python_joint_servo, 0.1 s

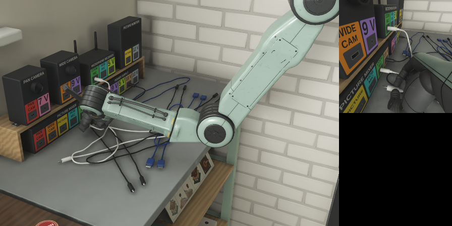R joints -17 23 80 -46 -88 117, 724 27 19, 54 -3 -84, -6 -100 0, 0, tips 22 42 129, 25 66 131, 8 54 75, -14 52 67. Torso joints 625. Base. Camera -47 1004 707, 39 -80 -46, -90 -45 2
arm.servo_j([-0.299, 0.406, 1.395, -0.794, -1.542, 2.044])
arm.gripper.move(0.000)
arm.move_thumb(0.022, 0.042, 0.129)
arm.move_index(0.025, 0.066, 0.131)
arm.move_middle(0.008, 0.054, 0.075)
arm.move_ring(-0.014, 0.052, 0.067)
torso.move(0.625)
base.move(0.000, 0.000, 0.000)

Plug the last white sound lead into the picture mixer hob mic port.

arm.servo_j([-0.297, 0.412, 1.386, -0.794, -1.536, 2.044])
arm.move_thumb(0.022, 0.048, 0.126)
arm.move_index(0.026, 0.060, 0.128)
